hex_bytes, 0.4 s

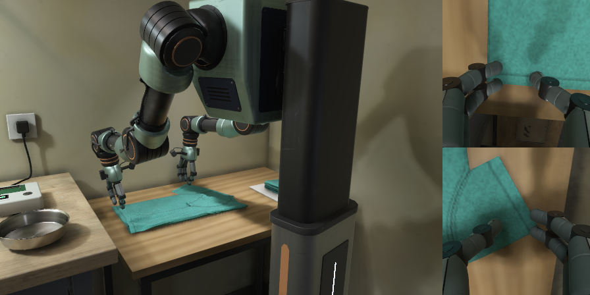R -140 482 1385, -10 99 0, -56 -6 83, 32, tips 0 -25 145, 12 24 147, -12 24 147. L -352 485 1147, 11 99 12, 55 4 -83, 31, tips 0 24 145, 12 -24 147, -12 -24 147. Base. Camera 520, 0 24 97, 100 -1 0

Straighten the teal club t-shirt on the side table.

7B87F18368187C9872BE980080080080080080080080080080C72482C8107D0865BEA800800800800800800800800800800800800
